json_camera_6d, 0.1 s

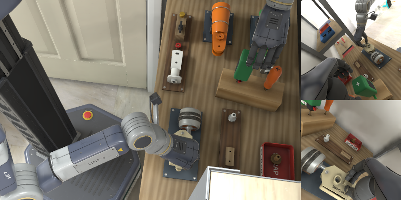R 88 152 1062, 0 39 92, 99 11 -5, 7, tips 15 34 124, 25 56 125, 6 57 125, -10 43 56, -22 42 51. L 272 -130 1001, -1 41 91, 28 -88 39, 63, tips 15 -8 124, 21 -86 126, 4 -85 126, -13 -86 122, -28 -89 109. Base. Camera 1935, 1 -41 -91
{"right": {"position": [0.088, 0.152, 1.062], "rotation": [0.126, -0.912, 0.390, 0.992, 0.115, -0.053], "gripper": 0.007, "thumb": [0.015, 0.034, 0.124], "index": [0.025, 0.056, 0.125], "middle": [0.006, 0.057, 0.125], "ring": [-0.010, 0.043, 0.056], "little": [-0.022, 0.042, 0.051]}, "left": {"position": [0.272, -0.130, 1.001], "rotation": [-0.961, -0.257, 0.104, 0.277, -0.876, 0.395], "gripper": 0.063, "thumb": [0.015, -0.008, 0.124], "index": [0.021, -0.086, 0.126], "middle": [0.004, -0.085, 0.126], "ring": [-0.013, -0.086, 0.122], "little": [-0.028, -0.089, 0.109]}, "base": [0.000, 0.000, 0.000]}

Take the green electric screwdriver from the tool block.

{"right": {"position": [0.088, 0.152, 1.064], "rotation": [0.125, -0.912, 0.390, 0.992, 0.114, -0.053], "gripper": 0.000, "thumb": [0.016, 0.049, 0.119], "index": [0.023, 0.049, 0.122], "middle": [0.006, 0.049, 0.122], "ring": [-0.010, 0.043, 0.056], "little": [-0.022, 0.042, 0.051]}, "left": {"position": [0.271, -0.129, 1.002], "rotation": [-0.961, -0.255, 0.104, 0.276, -0.877, 0.393], "gripper": 0.063, "thumb": [0.015, -0.008, 0.124], "index": [0.021, -0.086, 0.126], "middle": [0.004, -0.085, 0.126], "ring": [-0.013, -0.086, 0.122], "little": [-0.028, -0.089, 0.109]}, "base": [0.000, 0.000, 0.000]}
